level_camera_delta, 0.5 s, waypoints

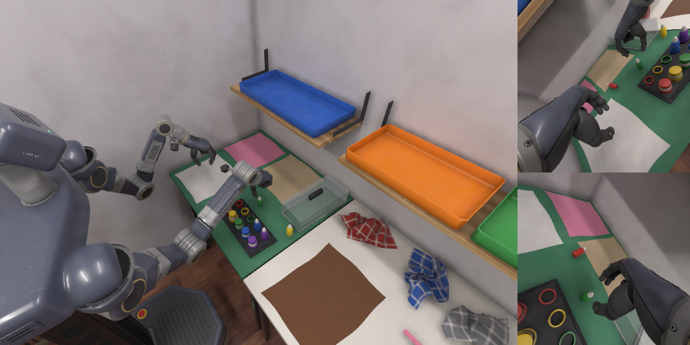R -48 807 730, 0 100 0, 41 0 91, 42, tips 14 18 124, 23 75 126, 6 75 125, -10 40 66, -21 40 59. L -278 743 846, 0 100 -1, -97 0 -25, 33, tips 15 -22 124, 24 -70 125, 6 -70 125, -10 -40 66, -21 -39 60. Base. Camera 915, -4 69 72, 100 6 0

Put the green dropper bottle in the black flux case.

R502567502500499500500t500500500i500500500m500500500r500500500l500500500 L500500500500500500501i500500500m500500500l500500500
